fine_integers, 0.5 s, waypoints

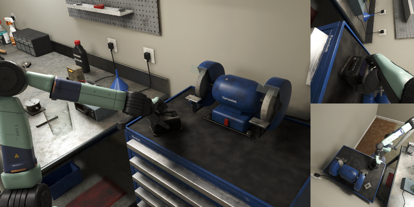R 74 558 47, 34 55 -77, -85 52 0, 69, tips 15 5 124, 22 89 125, 4 89 125, -12 84 122, -28 85 109. Camera 738 -102 679, -63 59 -51, 72 69 -8
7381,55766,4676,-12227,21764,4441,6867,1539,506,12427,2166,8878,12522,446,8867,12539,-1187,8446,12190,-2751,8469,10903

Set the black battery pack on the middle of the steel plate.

7417,55859,4177,-12217,21759,4456,9100,1506,-887,12412,2160,10245,12519,435,10225,12540,-1196,9992,12182,-2769,9762,10605
